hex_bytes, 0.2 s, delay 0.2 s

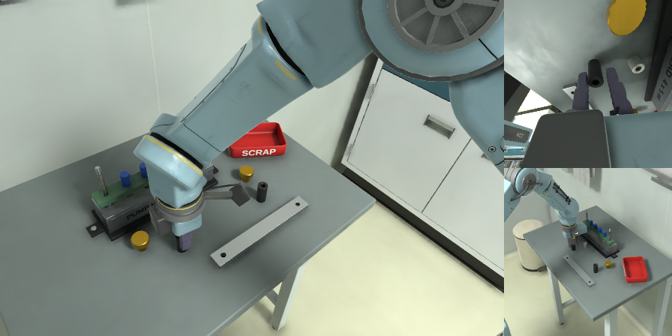R -70 491 331, 0 100 0, -54 0 84, 25. Camera 527, 6 69 72, 100 -8 0

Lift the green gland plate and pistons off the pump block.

8017E67AD8008008009A7
